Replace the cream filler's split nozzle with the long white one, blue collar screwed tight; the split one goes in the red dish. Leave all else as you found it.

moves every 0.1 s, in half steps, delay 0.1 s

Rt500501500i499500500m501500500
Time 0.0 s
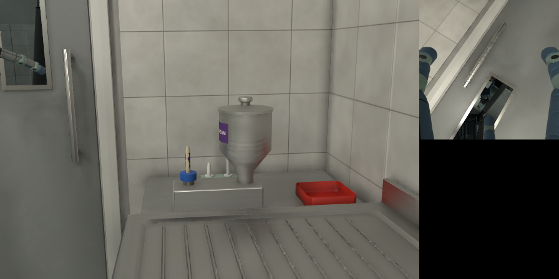C513 R385513503520553582402512517142t500418647i571541647m429541647e370450370

R516504497498508502500t500512500i490494500m510494500
R541508491497520508500
R560512485495528512500t500511499i491495499m509495499
R568514480495532512500t500507499i491495499m509495499
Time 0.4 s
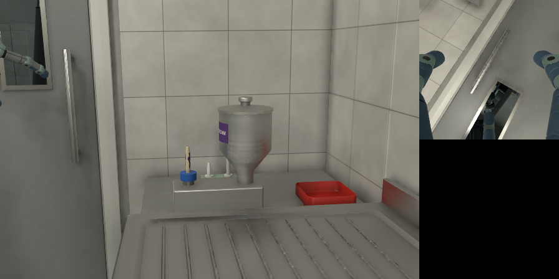C513 R393515502527556578404508528124t500430647i561535647m439535647e368449372

R570516476495534512500t500506500i490495500m510495500
R569516474493536511500t500505500i490494500m510494500
R567514474493536511500t500506500i489494500m511494500
R565514471495536514500t500507500i490494500m510494500
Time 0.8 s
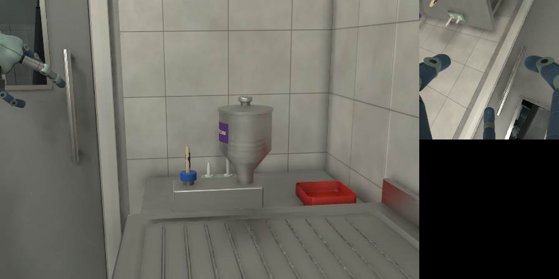C513 R410519495542563565416500554098t500439646i547528647m453528647e364447376

R563516469495536514500t500508500i490494500m510494500
R559514469495534514500t500508500i490494500m510494500
R555514467495534514500t500508500i490494500m510494500
R553516466497536512500t500509500i490494500m510494500
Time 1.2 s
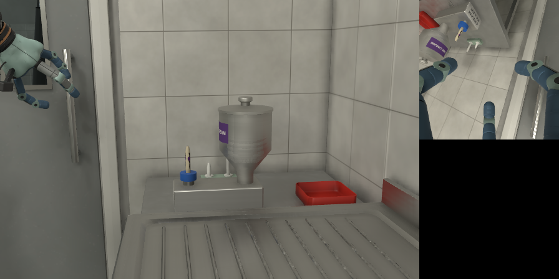C513 R421522489549570553431495572077t500447646i537522647m463522647e361446381

R551516466497536514500t500510500i496497500m504497500
R549516466497534514500t500512500i496497500m504497500
R545516466497534514500t500512500i497498500m503498500
R543516466497534516500t500503500i495497499m505497499
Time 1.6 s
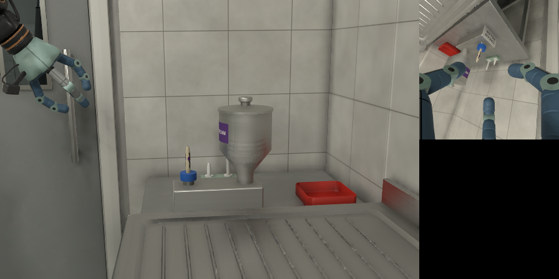C513 R433526480553577536455490589057t500462647i531517647m469517647e361444387

R541516465497534516500t500512497i481490494m519490494
R539516467497534516500t500505499i495497499m505497499
R537516471497534516500t500514496i486492495m514492495
R534516473499534516500t500498502i509505503m491505503
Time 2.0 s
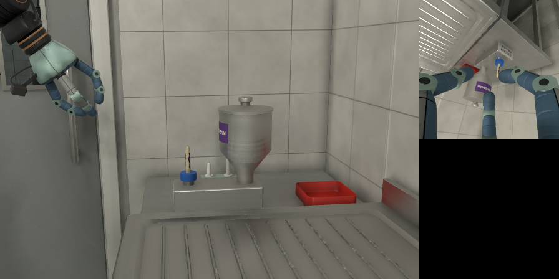C513 R440529474550583523477488597036t500470645i521512644m479512644e363443394

R532518473499534516500
R530518475499534516500
R528516478500532518500
R528518482500532518500t500499500
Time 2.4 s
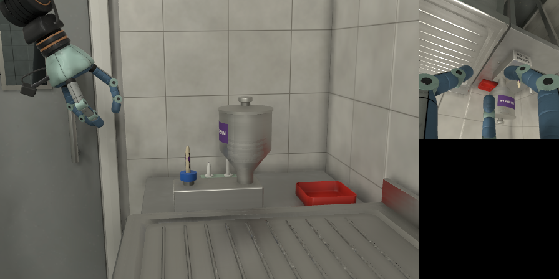C513 R447533468543590511504487599050t500467647i528516647m472516647e368442401

R527520486500532518500
R525520488500532518500
R523520492500530520500
R522520498502530520500
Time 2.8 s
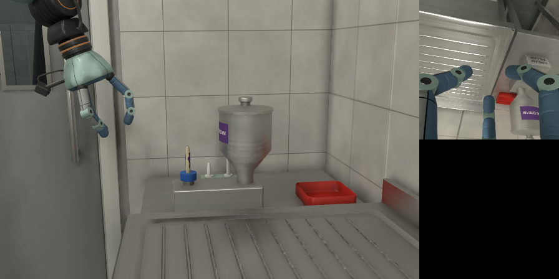C513 R452538465531595502529489595051t500466647i529517647m471517647e375443409

R524522502502530520500
R523524508502530522500
R523524514504530522500
R523526518504528522500
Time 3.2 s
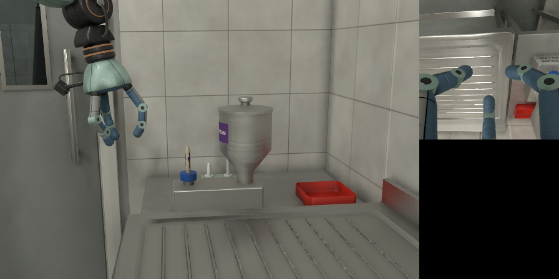C513 R457544467513599499554494584051t500466647i529517647m471517647e386445417

R520526522504526522500
R516524523504522520500
R511516517503514512500
hold
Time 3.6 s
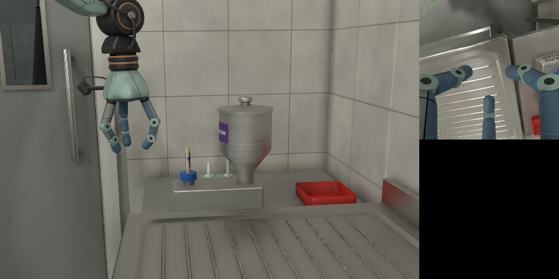C513 R460548472500600500565500576051t500466647i529517647m471517647e396450424

R500500502
R500500500502500500500
hold
hold
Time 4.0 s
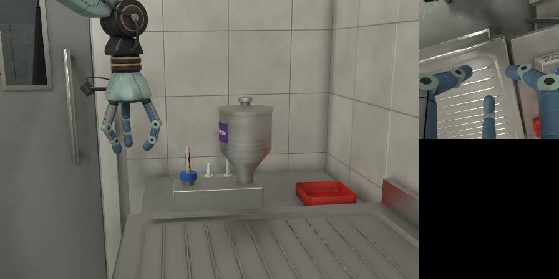C513 R460548472500600500565500576051t500466647i529517647m471517647e396450424

B501502500
B502505500
B504511500
B506517500
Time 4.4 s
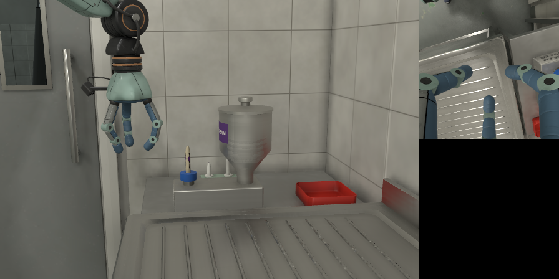C513 R461548474500600501565499576051t500466647i529517647m471517647e397450426

B509522500
B511526500
B512530499
B513533499
